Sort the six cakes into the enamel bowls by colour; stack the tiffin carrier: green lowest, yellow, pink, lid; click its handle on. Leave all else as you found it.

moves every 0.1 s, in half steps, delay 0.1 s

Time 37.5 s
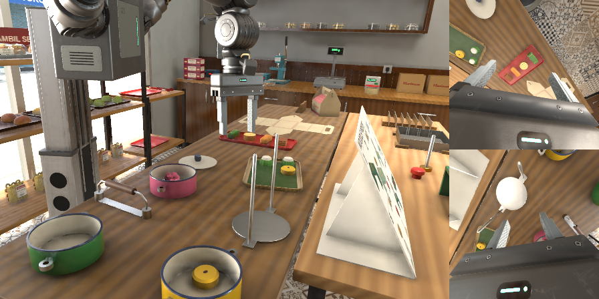C518 R510548433505599490413500450063e460459404 L498516601500600500478500598110e466424651

R555498611497460497500
R560498608496460496500
R565502607497460494500
R566506605497460494500e560496591
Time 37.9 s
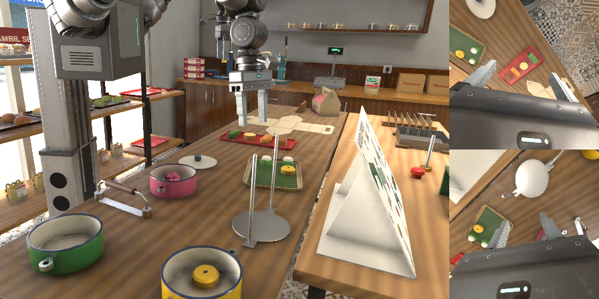C518 R521548455510599489430500429063e474457419 L498516601500600500478500598110e466424651

R567510607497460494500
R564520601497462494500
R564532601497462494500
R561548596498460493500
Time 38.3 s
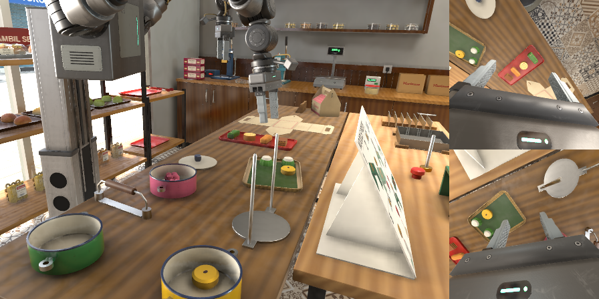C518 R534551475516598491451500413063e485457438 L498516601500600500478500598110e466424651

R558560590498460493500
R555572584498460493500
R552580579498462493500
R549586573500462492500
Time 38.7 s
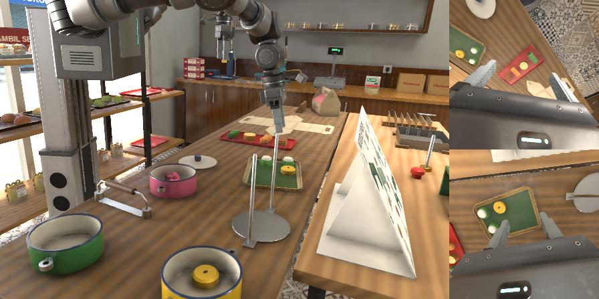C518 R546563493522597494476500403063e493466455 L498516601500600500478500598110e466424651

R545590572500462492500
R543586568501462493500
R542582564501464493500
R536570553501470493500
